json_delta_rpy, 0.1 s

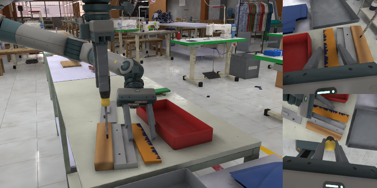R 493 -334 209, 0 0 -100, 3 -100 0, 31. L 608 -316 25, -12 -76 -64, -99 8 10, 62. Base. Camera 384 -969 389, 31 90 -31, 94 -33 -2

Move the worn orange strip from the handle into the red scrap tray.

{"right": {"grip": 0.00}}
